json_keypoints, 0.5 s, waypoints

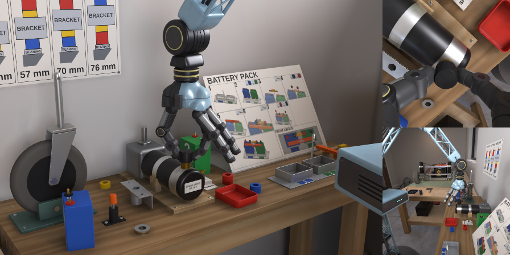R 534 393 898, 0 0 -100, -62 -78 0, 25, tips 0 -26 175, 30 117 163, 0 23 177, -30 117 163. Camera -509 786 1286, 89 -35 -28, -36 -93 1
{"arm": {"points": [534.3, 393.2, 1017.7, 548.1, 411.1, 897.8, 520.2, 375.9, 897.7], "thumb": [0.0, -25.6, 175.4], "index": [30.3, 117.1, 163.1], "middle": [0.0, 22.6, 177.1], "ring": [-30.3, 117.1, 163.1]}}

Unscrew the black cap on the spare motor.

{"arm": {"points": [534.5, 392.8, 1018.7, 535.3, 407.4, 898.7, 533.0, 378.0, 898.7], "thumb": [0.0, -2.8, 166.5], "index": [30.3, 101.8, 173.4], "middle": [0.0, -9.3, 163.1], "ring": [-30.3, 101.8, 173.5]}}
